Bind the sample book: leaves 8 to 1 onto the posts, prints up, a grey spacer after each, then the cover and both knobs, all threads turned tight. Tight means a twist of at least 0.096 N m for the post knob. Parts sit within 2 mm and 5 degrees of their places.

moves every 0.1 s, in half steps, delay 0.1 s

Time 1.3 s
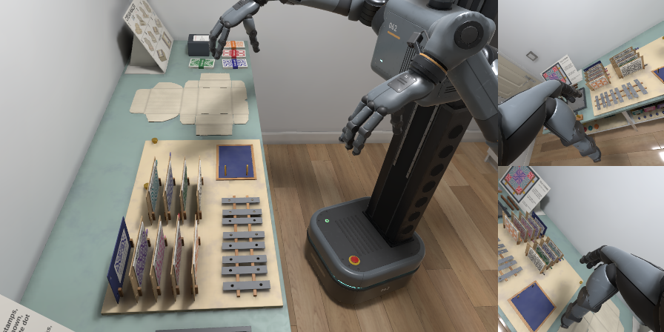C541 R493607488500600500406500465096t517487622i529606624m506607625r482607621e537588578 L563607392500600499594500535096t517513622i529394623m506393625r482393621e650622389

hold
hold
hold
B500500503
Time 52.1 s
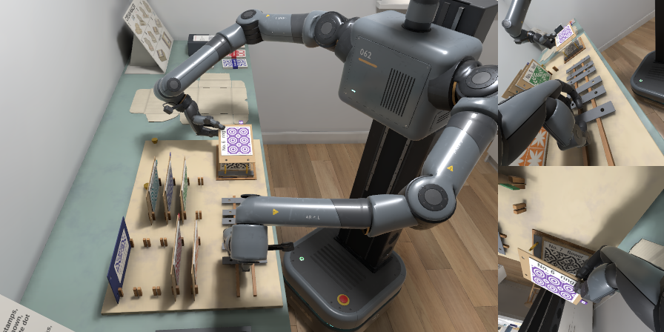C541 R480681498597510480494598517000t517539623i524554625m506554624r486543556e504611548 L501699383500600499525499403013t517474608i526433609m506457575r487460567e589631368

hold
R500506500502502498500 L502502500500502500500
R500512500504504499500 L502506502
R500516498504504499500 L500514502500502500500
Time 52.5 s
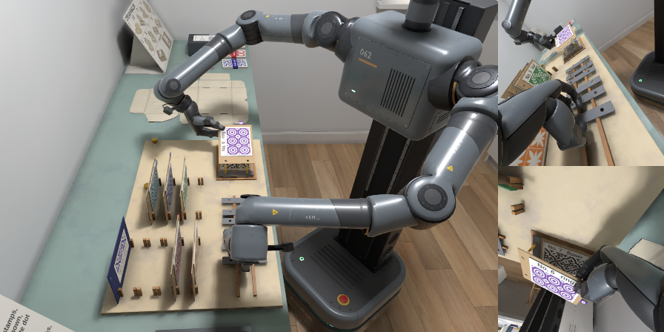C541 R480682498597509478495598519000t517539623i524554625m506554624r486543556e504612547 L501700383499600499524499403013t517474608i526433609m506457575r487460567e589631368

R500516500 L502522502
R500512500 L502520500
R500510500 L500512500t500497500i500503500
R500512500 L500506500t500495500i499505500
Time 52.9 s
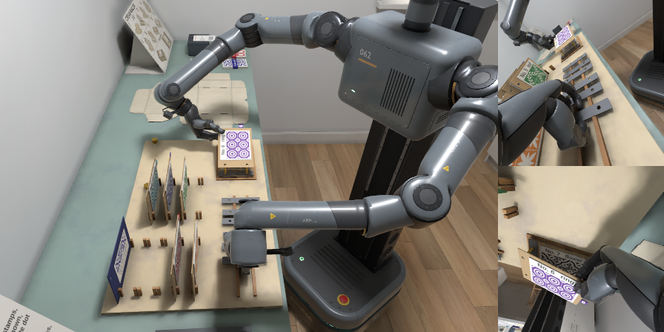C541 R480685498597509478495598520000t517539623i524554625m506554624r486543556e504614546 L501703383499600499523499403011t517473608i526434609m506457575r487460567e588632370

R500516500
R500524500 Li500505500
R500528500m500490495 Lt500502500i500501500
R500522500 Lt500501499i500502499m500500499r500500499
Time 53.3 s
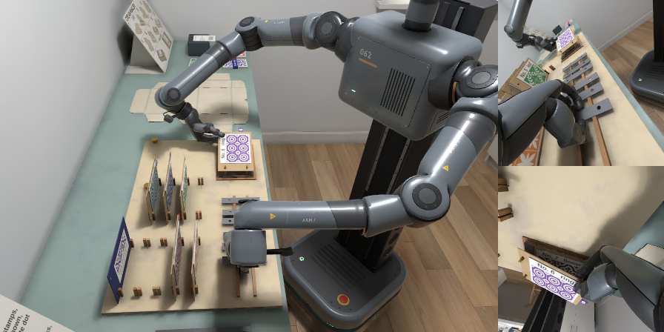C541 R480690498597509478495598520000t517539623i524554625m506554624r486543556e504617544 L501703384499600499523499403008t517471608i525438609m506457575r487460567e588632370

R500514500 Lt501499498i500503498m500500497r500500497
Lt501497498i500504498
Lm500500497r500500497
Lt500497499i500504499m500500497r500500497
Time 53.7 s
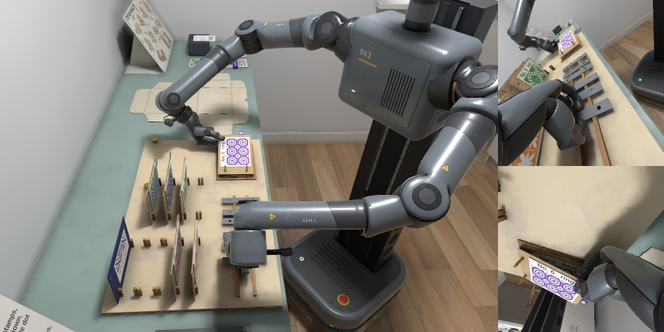C541 R480692498597509478495598520000t517539623i524554625m506554624r486543556e504618544 L501703383499600499523499403007t518471607i525438608m506456572r487460564e588632370

Lt500496499m500500497r500500497
Rt503519492i499487494m500492496 Lm500500497r500500497
Rt501507498i500496499m500497499 L500502498i500505498m500500497r500500497
Rt500499500i500501500m500501500 L500498498
